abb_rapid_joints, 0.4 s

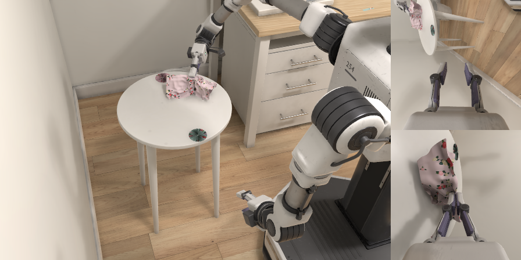R joints 114 75 70 33 -76 -50, 435 -568 696, 51 80 -33, 24 23 94, 2. L joints 123 3 117 88 -50 -78, 483 91 736, 7 -78 -62, -14 61 -78, 40. Torso joints 490. Camera 813 688 1662, -21 -69 -70, -96 29 0
T_ROB_R: MoveAbsJ [114.0,74.5,70.2,33.4,-75.8,-50.0], vmax, fine, tool0;
T_ROB_R: g_MoveTo 1.8;
T_ROB_L: MoveAbsJ [123.0,2.9,117.0,88.0,-49.8,-77.5], vmax, fine, tool0;
T_ROB_L: g_MoveTo 39.8;
Set_torso [490.4];

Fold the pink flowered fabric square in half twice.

T_ROB_R: MoveAbsJ [114.6,71.7,72.3,38.7,-75.8,-52.1], vmax, fine, tool0;
T_ROB_R: g_MoveTo 1.3;
T_ROB_L: MoveAbsJ [123.1,2.9,117.1,88.0,-49.8,-77.6], vmax, fine, tool0;
